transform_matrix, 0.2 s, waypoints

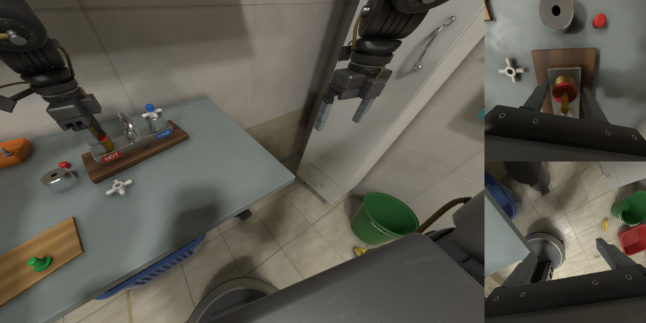R 400 -377 118, 0 0 -100, 0 -100 0, 110. L 569 231 74, 0 0 -100, 98 19 0, 59. Base. Head -18 45. Camera 127 -25 344, 67 -22 -71, -31 -95 0
right matrix: 1.000 -0.001 0.000 0.400 -0.001 -1.000 0.000 -0.377 0.000 0.000 -1.000 0.118; gripper: 0.110
left matrix: -0.187 0.982 0.001 0.569 0.982 0.187 -0.003 0.231 -0.003 0.000 -1.000 0.074; gripper: 0.059
base: 0.000 0.000 0.000
head: -0.313 0.794

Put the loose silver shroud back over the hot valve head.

left matrix: -0.144 0.990 0.000 0.563 0.990 0.144 -0.003 0.243 -0.003 0.000 -1.000 0.097
